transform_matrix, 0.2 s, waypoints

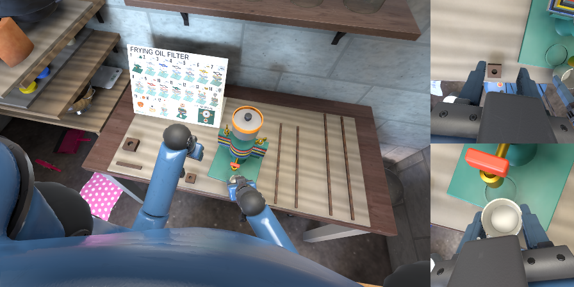R 375 -20 840, 53 21 -82, 36 -93 -1, 55. L 415 160 944, 25 -4 -97, -15 -99 0, 50. Base. Camera 95 12 1633, 49 10 -87, 19 -98 0
right matrix: 0.767 0.363 0.530 0.375 0.295 -0.932 0.212 -0.020 0.570 -0.006 -0.821 0.840; gripper: 0.055
left matrix: 0.956 -0.151 0.253 0.415 -0.146 -0.989 -0.037 0.160 0.255 -0.001 -0.967 0.944; gripper: 0.050
base: 0.000 0.000 0.000

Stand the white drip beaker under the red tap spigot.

right matrix: 0.757 0.363 0.544 0.393 0.293 -0.932 0.214 -0.012 0.584 -0.003 -0.812 0.839; gripper: 0.051
left matrix: 0.956 -0.151 0.252 0.415 -0.146 -0.989 -0.037 0.161 0.255 -0.001 -0.967 0.943
